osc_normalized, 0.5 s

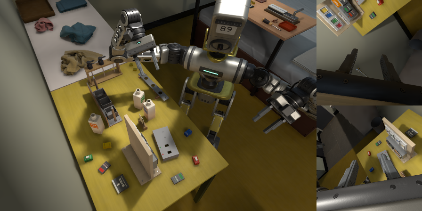R 372 -207 453, 46 58 -67, 54 -78 -31, 52. L 360 258 337, 63 -49 -60, 20 85 -49, 52. Base. Camera 906 73 995, -56 -26 -79, -41 91 0

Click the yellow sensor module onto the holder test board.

[0.236, -0.125, -0.238, -0.089, 0.412, -0.318, 0.06, 0.252, -0.258, -0.513, -0.004, 0.460, 0.104, 0.05, 0.000, 0.000, 0.000]
